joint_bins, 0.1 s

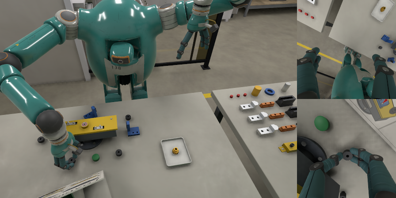R joints 82 58 -74 81 -91 80 -106, 541 -258 870, -1 1 -100, 83 -56 -1, 15, tips 0 -16 145, 12 16 146, -12 16 146. L joints 110 95 -61 128 -55 102 -2, 300 270 1152, 1 0 -100, 42 -91 1, 126, tips 0 75 145, 12 -74 147, -12 -74 147. Torso joints 470. Base. Camera 939 -50 1548, -69 15 -70, 20 98 2

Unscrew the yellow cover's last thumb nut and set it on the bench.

128 128 128 128 128 128 128 5 128 121 130 128 134 130 128 134 130 128 128 128 128 128 128 128 255 128 128 128 128 128 128 128 128 128 128 128 128 128
